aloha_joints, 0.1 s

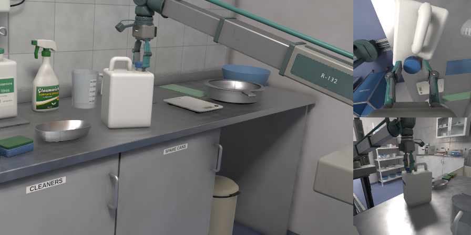R joints -8 103 216 199 0 -103 -72, 894 115 231, 0 0 -100, 98 -18 0, 50. Torso joints 647. Camera -310 1280 498, 63 -73 -26, -73 -67 9
[-0.135, 1.803, 0.216, 0.199, 0.001, -1.803, -1.250, 0.52, 0.647]

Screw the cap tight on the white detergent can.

[-0.135, 1.803, 0.216, 0.200, 0.001, -1.803, -1.739, 0.52, 0.647]
